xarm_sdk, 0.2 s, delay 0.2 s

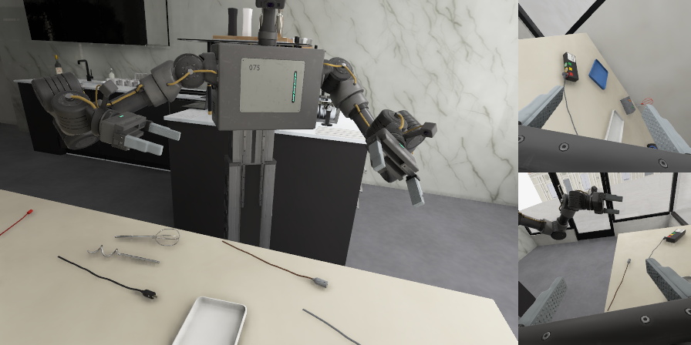R 411 -335 288, 31 92 -25, 95 -32 1, 110. L 654 97 262, 84 -44 -31, -18 -77 62, 110. Base. Camera 1080 -315 476, -89 27 -37, 27 96 5
right.set_servo_cartesian([411.3, -334.9, 287.8, 178.4, -75.3, 72.8])
right.set_gripper_position(850)
left.set_servo_cartesian([654.2, 96.6, 261.7, 116.3, -46.4, 42.8])
left.set_gripper_position(850)
base.move(0.0, 0.0, 0.0)

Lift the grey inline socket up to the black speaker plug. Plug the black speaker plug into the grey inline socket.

right.set_servo_cartesian([457.4, -355.7, 227.0, 179.1, -68.8, 64.6])
left.set_servo_cartesian([672.6, 45.6, 174.1, 132.5, -40.0, 42.7])
base.move(-0.2, 0.0, 0.0)
